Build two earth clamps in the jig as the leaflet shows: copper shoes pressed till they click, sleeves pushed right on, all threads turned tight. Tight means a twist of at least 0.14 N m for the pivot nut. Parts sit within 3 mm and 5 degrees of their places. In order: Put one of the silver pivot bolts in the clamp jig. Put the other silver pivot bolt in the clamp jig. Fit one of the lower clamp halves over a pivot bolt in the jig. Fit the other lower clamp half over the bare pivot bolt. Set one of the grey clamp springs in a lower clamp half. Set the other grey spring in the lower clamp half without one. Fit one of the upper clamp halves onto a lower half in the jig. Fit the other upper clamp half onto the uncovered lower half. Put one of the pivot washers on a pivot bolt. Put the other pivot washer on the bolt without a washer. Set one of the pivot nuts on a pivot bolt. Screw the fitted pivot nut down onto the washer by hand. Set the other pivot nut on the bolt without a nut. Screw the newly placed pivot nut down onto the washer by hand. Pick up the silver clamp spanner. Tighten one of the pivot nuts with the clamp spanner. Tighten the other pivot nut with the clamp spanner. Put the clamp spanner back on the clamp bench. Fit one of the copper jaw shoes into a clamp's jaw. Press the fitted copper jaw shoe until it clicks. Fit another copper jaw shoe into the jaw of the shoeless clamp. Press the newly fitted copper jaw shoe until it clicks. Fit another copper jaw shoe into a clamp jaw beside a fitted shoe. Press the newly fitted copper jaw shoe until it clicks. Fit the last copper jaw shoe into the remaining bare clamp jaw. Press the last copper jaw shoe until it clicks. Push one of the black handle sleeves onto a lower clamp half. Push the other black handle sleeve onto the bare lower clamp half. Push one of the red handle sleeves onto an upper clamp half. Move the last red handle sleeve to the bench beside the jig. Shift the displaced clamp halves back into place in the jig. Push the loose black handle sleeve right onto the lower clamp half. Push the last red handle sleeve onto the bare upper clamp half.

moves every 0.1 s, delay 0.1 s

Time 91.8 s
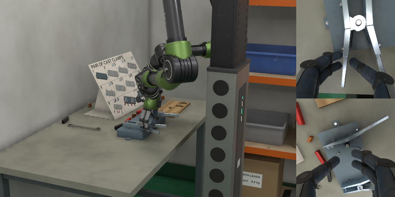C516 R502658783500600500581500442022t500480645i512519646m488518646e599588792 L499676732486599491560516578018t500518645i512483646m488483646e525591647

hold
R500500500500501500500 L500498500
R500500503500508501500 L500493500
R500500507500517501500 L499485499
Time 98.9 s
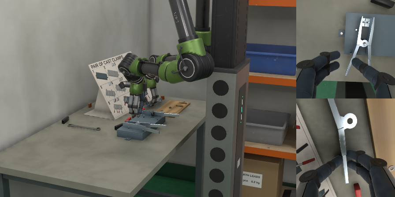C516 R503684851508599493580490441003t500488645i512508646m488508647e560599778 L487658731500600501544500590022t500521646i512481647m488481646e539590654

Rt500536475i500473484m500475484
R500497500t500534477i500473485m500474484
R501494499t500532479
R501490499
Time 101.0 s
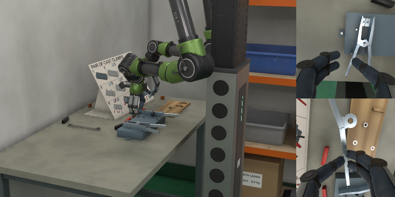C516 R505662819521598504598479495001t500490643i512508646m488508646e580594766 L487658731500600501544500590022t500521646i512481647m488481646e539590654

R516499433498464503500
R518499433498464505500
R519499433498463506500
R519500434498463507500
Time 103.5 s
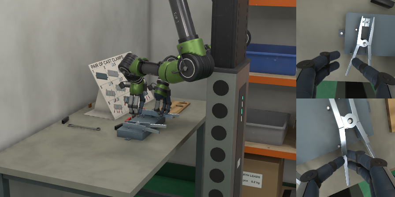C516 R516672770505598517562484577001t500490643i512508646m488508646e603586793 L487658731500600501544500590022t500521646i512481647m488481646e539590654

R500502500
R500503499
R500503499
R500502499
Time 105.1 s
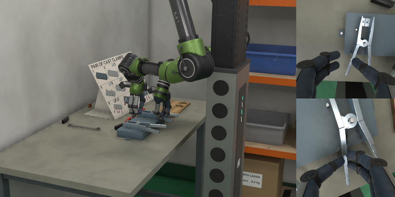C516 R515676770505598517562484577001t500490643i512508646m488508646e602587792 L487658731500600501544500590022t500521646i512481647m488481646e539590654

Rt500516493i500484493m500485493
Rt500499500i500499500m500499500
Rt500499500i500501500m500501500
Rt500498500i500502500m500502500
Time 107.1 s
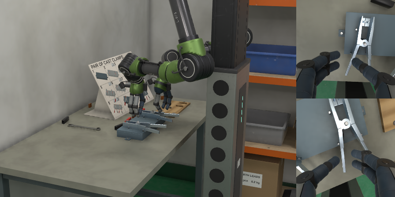C516 R516665770504598517562484577022t500480646i512519646m488519646e605585793 L487658731500600501544500590022t500521646i512481647m488481646e539590654

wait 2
Rt500492503i500508503m500508503
Rt500474505i500525505m500526505
Rt500458503i500543503m500543503
Rt500458498i500545497m500545497
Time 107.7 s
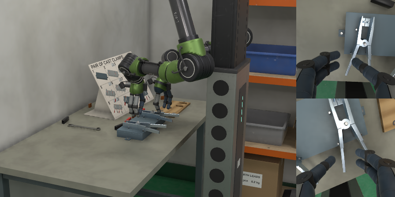C516 R516665770504598517562484577068t500457651i512541652m488542652e605585793 L487658731500600501544500590022t500521646i512481647m488481646e539590654

Rt500468495i500533495m500532495
hold
hold
Ri500502499
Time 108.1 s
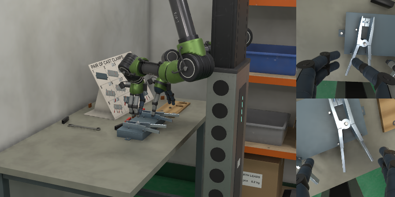C516 R516665770504598517562484577126t500426646i512574647m488573647e605585793 L487658731500600501544500590022t500521646i512481647m488481646e539590654

R500500501t500503499i500496499m500497499
R500500504t500512500i500488500m500489500
R500500508499499499500i500489500m500489500
R500500511498499499500t500511500i500489500m500489500
R501500513498499499500t500510499i500489499m500489499
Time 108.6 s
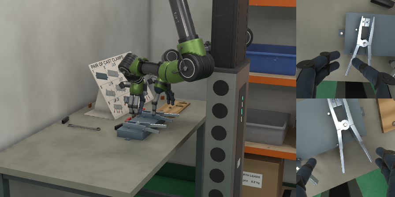C516 R516665772505599516562484577109t500436646i512563647m488563647e606585789 L487658731500600501544500590022t500521646i512481647m488481646e539590654

R501500517498498497500t500510499i500489499m500489499
R501499521497497495500t500510500i500489500m500489500
R500499526496496493500t500512499i500487497m500487497
R500498529496495492500t500512495i500487493m500487493
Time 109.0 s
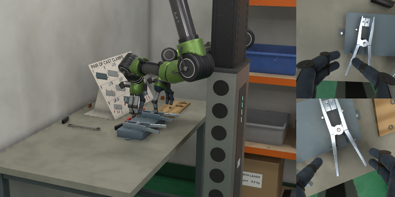C516 R516665778508599513559485579084t500448646i512550646m488550646e604586777 L487658731500600501544500590022t500521646i512481647m488481646e539590654

R500499531495495492500t500512490i500487487m500487487
R499499532495495492500t500513485i500488487m500488487
R499500533494496492500t500511488i500489491m500489491
R498500534494496492500t500511493i500490496m500489496
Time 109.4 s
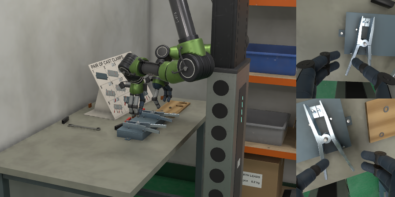C516 R516664788516598508553485583049t500465634i512532633m488532633e593590766 L487658731500600501544499590022t500521646i512481647m488481646e539590654

R498500535494497493500t500510498i500491499m500491499
R498500535494497494500t500513500i500488500m500489500
R500502535494499499500t500503499i500498499m500498499
R502504534495501505500t500510494i500491496m500491496
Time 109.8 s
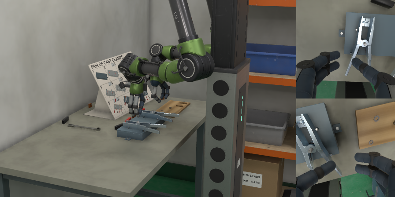C516 R516665800523597501549488587025t500478630i512520631m488520631e579595765 L487658731500600501544499590022t500521646i512481647m488481646e539590654

R504505534496503509500t500502499i500498499m500498499
R504506533497503511500t500511495i500492497m500492497
R504509531497503511500t500499503i500499502m500499502
R504513529497503511500t500504499i500496500m500496500
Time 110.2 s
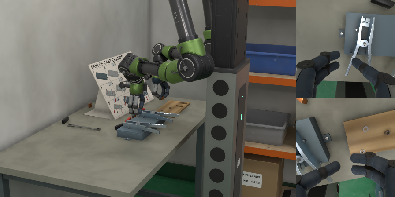C516 R517667811513599495552498585012t500486626i512515628m488515628e572596764 L487658731500600501544499590022t500521646i512481647m488481646e539590654

R504516528498503510500t500510495i500491497m500491497
R505519526499503510500t500498502i500502501m500502501
R504519523499503509500i500504502m500504502
R504518519499502507500
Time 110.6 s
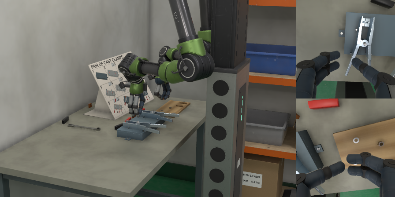C516 R518672821500600492555507583006t500488626i512511629m488512629e565597766 L487658731500600501544499590022t500521646i512481647m488481646e539590654

R502514514500501505500
R502512508
R501510505500500501500
R501509503
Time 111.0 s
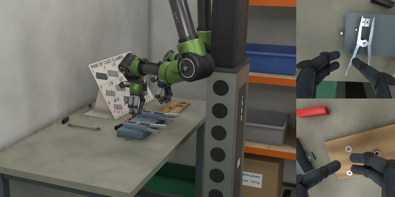C516 R519677825494599491555510583015t500483629i512516630m488516630e563598769 L487658731500600501544500590022t500521646i512481647m488481646e539590654

hold
hold
hold
hold
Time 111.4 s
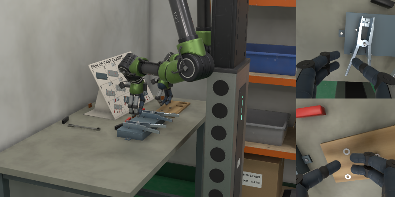C516 R519679826494599491555511583016t500483629i512516630m488516630e562598770 L487658731500600501544500590022t500521646i512481647m488481646e539590654

R500504500
R500509500
R499513500
R499515501
R500515500
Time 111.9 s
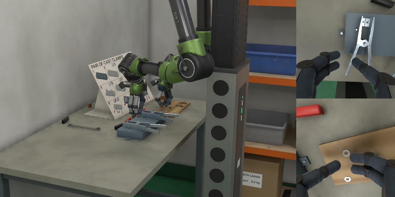C516 R519683826494599491555511583016t500483629i512516630m488516630e562598771 L487658731500600501544500590022t500521646i512481647m488481646e539590654

R500514500
R501511500
R501508500
hold
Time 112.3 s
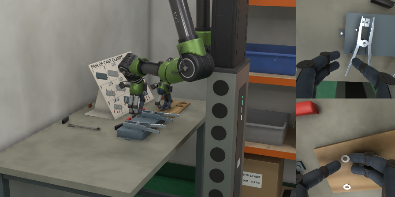C516 R519687826494599491555511583016t500483629i512516630m488516630e561598773 L487658731500600501544500590022t500521646i512481647m488481646e539590654

hold
R500502499
Rt500505500i500496501m500496501
hold
Rt500505500
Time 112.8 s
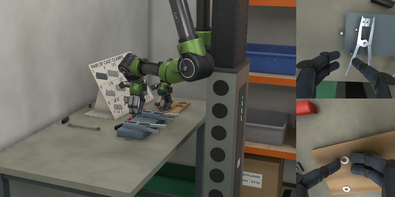C516 R519687827494599492555510583012t500485629i512514630m488514630e561598773 L487658731500600501544500590022t500521646i512481647m488481646e539590654

Rt500505500i500496500m500496500
Rt500505500i500496500m500496500
Rt500505500i500496500m500496500
Rt500499500i500501501m500496501
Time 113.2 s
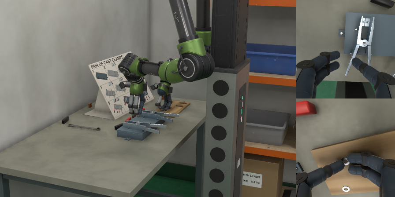C516 R519687827494599491555510583003t500490629i512511630m488510630e561598773 L487658731500600501544500590022t500521646i512481647m488481646e539590654

Rt500501500i500500501m500500501
Rt500502498i500499499m500499499
Rt500504498i500498499m500499499
R501500499
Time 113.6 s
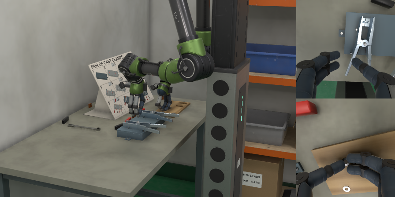C516 R519687827494599491555510583002t500491629i512510630m488509630e561598773 L487658731500600501544500590022t500521646i512481647m488481646e539590654

R501497499
R501494499
R501490500t500502499
R500488500
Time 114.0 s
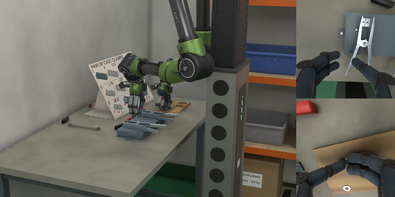C516 R519686826494599491555511583001t500492629i512511630m488508630e561598772 L487658731500600501544500590022t500521646i512481647m488481646e539590654

R500488500
R500488499
R500488499m500501500
R501490499
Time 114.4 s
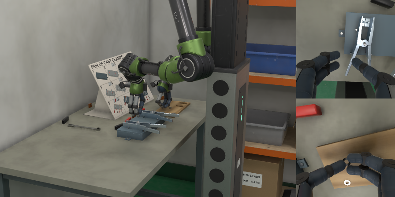C516 R519682826494599491555510583001t500492629i512511630m488508630e562598771 L487658731500600501544500590022t500521646i512481647m488481646e539590654

hold
hold
R500499500
hold
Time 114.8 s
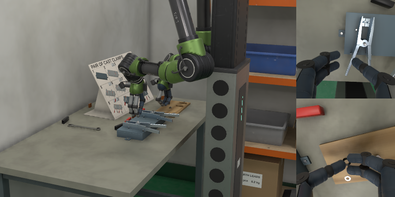C516 R519680826494599491555511583001t500492629i512511630m488509629e562598770 L487658731500600501544500590022t500521646i512481647m488481646e539590654

hold
R497491492500499500500 L491493499500496500500
R493481482499497499500 L480486498500492500500
R486469466498495498500 L460475497500485500500
R480463452498493497500 L445467495500480500500
R475469441497491496500 L434466494499476500500
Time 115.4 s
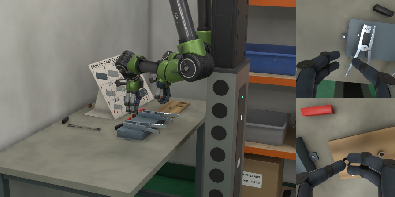C516 R514672817497599490551510585001t500492629i512511630m488509629e567597766 L476651731500600501531499595022t500521646i512481647m488481646e539592661

R473481436497490496500i500496498m500500501 L432469493499475500500
R473492433497491497500t500502499 L443480494499479500500
R474497432498492498500 L458489495500484501500
R476499431499493500500 L477496498500491501500
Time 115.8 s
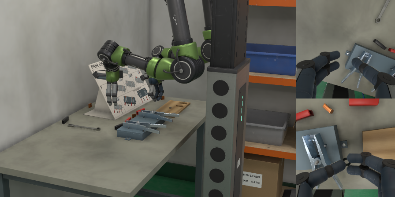C516 R505667795503599488542510590001t500491629i512511630m488508630e578595767 L455643729501600500505500600022t500521646i512481647m488481646e531596672

R477499430500494502500 L490498499
R479499429500494504500
R479499429501495505500i500496497
R479500429501495505500
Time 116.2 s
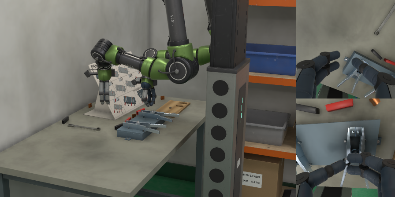C516 R497666772502599489535509593001t500491629i512511630m488508630e584595776 L453643729500600500502500600022t500521646i512481647m488481646e529597673

R478500431500495505500
R479503436499495505500
R482507445499495504500
R487512462
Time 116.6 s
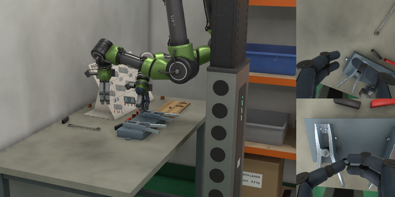C516 R490667752498600490530510595001t500491629i512511629m488508630e579596786 L453643729500600500502500600022t500521646i512481647m488481646e529597673

R492515479
R497512491
hold
R500502499500499500500 L501500500
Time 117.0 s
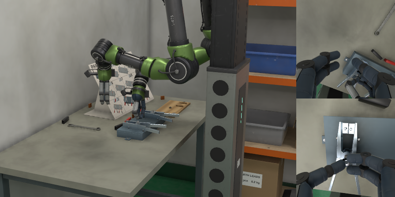C516 R487671745497599490528510596001t500491629i512511629m488508630e575597786 L453643729500600500502500600022t500521646i512481647m488481646e529597673

R500500500
hold
hold
R501501500
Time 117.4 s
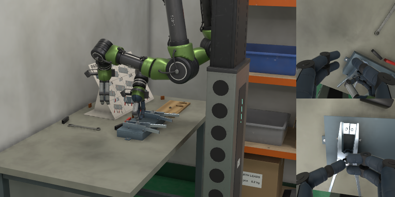C516 R487672745497599490527510596001t500491629i512511629m488508630e575597786 L453643729500600500502500600022t500521646i512481647m488481646e529597673

R501502500499501501500t500503498i500497499
R501503500
R501503500
R501502500
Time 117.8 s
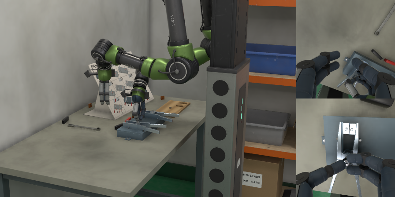C516 R487672745496599489528511595001t500491629i512511630m488508630e575597786 L453643729500600500502500600022t500521646i512481647m488481646e529597673

R501502500
R502502499
R502502499
R502502499
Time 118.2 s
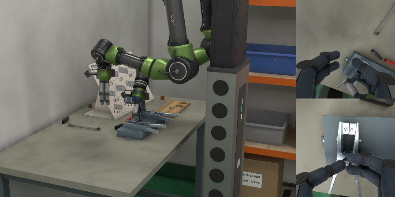C516 R487673745496599489528511595001t500491629i512511630m488508630e575597786 L453643729500600500502500600022t500521646i512481647m488481646e529597673

R501502500
R500501500
hold
hold
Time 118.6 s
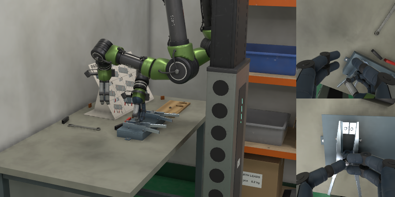C516 R487674745496599489528511595001t500491629i512511630m488508630e575597786 L453643729500600500502500600022t500521646i512481647m488481646e529597673

hold
R501500500
R501501500
R501502500
R501503500
R501504500
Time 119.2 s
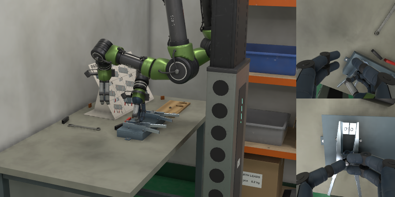C516 R487674745496599489528511595001t500491629i512511630m488508630e575597786 L453643729500600500502500600022t500521646i512481647m488481646e529597673

R501504500t500502499i500497499
Rt500501500i500499500
Rt500499500i500501500m500501500
Rt500497500i500502500m500502500
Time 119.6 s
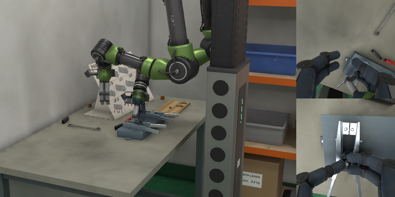C516 R487675744496599489528511595002t500491629i512511630m488509630e575597786 L453643729500600500502500600022t500521646i512481647m488481646e529597673

Rt500496500i500504500m500504500
Rt500495500i500505500m500505500
Rt500494500i500507500m500507500
Ri500507501m500506501
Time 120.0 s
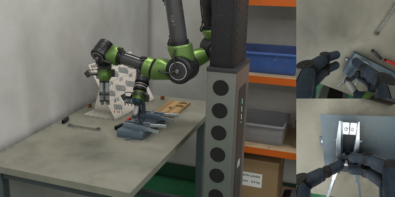C516 R487675745496599489528511595011t500486629i512515630m488513630e575597786 L453643729500600500502500600022t500521646i512481647m488481646e529597673

Ri500506501m500505501
Rm500504501
R501499500
R501491500500499500500
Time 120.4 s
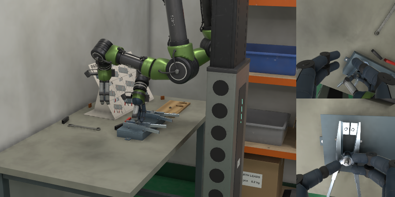C516 R487675744496599489528511595018t500483629i512519630m488517630e575597786 L453643729500600500502500600022t500521646i512481647m488481646e529597673

R503483502500497500500i500502501m500502501
R507478511501489501500i500498500m500499500
R514479522503479503500i500495500m500498500
R523486536506465506500
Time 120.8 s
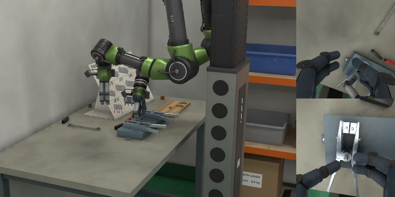C516 R488670747496599490520511597019t500483629i512520631m488518631e577597786 L453643729500600500502500600022t500521646i512481647m488481646e529597673

R531494547508454508500m500498500
R535500554510446510500
R537502558511443510500
R537503558513442510500
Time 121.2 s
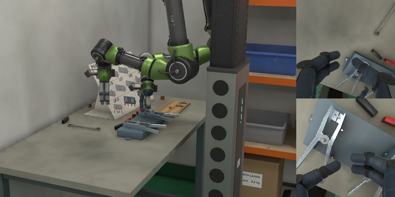C516 R498668762490599496468501595016t500483629i512516631m488516631e584595782 L453643729500600500502500600022t500521646i512481647m488481646e529597673

R538503559514442509500
R538503558515443506500
R537502559515443503500
R536501559515443498500
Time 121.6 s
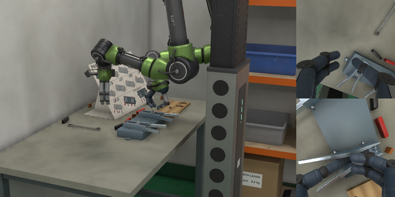C516 R512669785479598501413481545016t500483629i512516631m488516631e591592775 L453643729500600500502500600022t500521646i512481647m488481646e529597673

R535500559514444492500
R533500558512445486500
R530502557510446480500
R527513553507450478500
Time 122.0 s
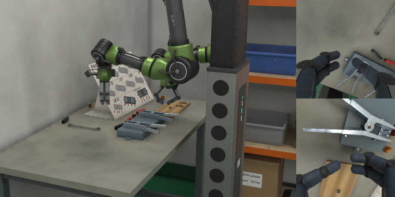C516 R523669802487599502402487488016t500483629i512516631m488516631e591592769 L453643729500600500502500600022t500521646i512481647m488481646e529597673

R524524546505457479500
R517528533503469485500
R510524519502482491500
R504515509502491496500
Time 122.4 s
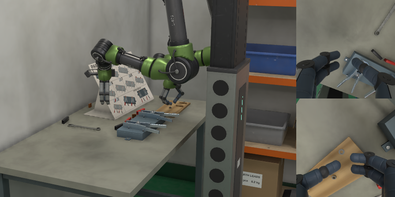C516 R531677816508600505418509443016t500483629i512516631m488516631e585593769 L453643729500600500502500600022t500521646i512481647m488481646e529597673

hold
hold
R500501500
hold
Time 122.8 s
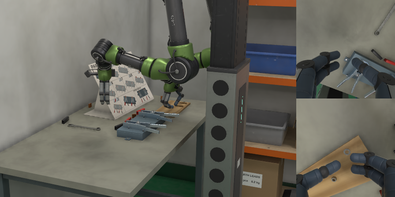C516 R532679817509599506420511441016t500483629i512516631m488516631e585594769 L453643729500600500502500600022t500521646i512481647m488481646e529597673

hold
R500504500500500501500
R500508499
R500513499
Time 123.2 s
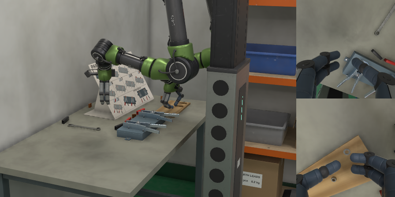C516 R531680817508599506420510441016t500483629i512516631m488516631e585594769 L453643729500600500502500600022t500521646i512481647m488481646e529597673

R500516499
R500516500
R501515500
R500511500
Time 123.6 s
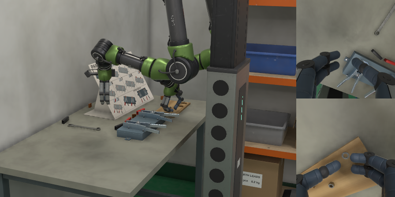C516 R531686817508599506420510441016t500483629i512516631m488516631e583594770 L453643729500600500502500600022t500521646i512481647m488481646e529597673

R500508499
hold
hold
R501502500m500501501
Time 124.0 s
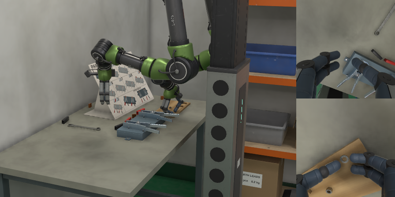C516 R531687817508599506420510441015t500483629i512515630m488515630e582595771 L453643729500600500502500600022t500521646i512481647m488481646e529597673

Rt500504501i500496501m500496501
hold
Rt500505500m500496501
Rt500505500i500496501m500496501
Rt500505500i500496501m500495501
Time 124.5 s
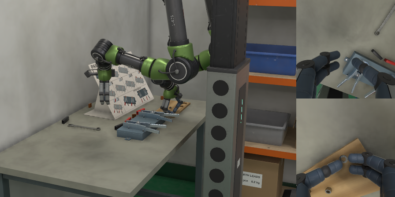C516 R531687817508600506420510441006t500488630i512512630m488511630e582595771 L453643729500600500502500600022t500521646i512481647m488481646e529597673

Rt500505500i500496500m500495500
Rt500500499i500501500m500495500
Rt500502498i500499499m500500499
Rt500503498i500497499m500500499
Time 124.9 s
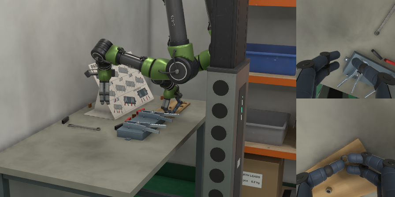C516 R531687817508599506420510441003t500490630i512512630m488506631e582595771 L453643729500600500502500600022t500521646i512481647m488481646e529597673

Rm500500499
R502500500
R502497500
R501494500
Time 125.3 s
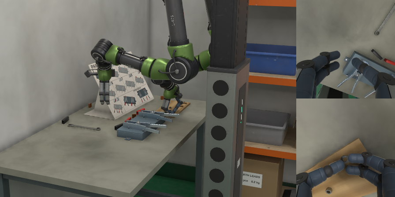C516 R531687817508599506420510441002t500490629i512512631m488507630e582595770 L453643729500600500502500600022t500521646i512481647m488481646e529597673

R501491500
R501489500i500495498
R501488499
R501488499
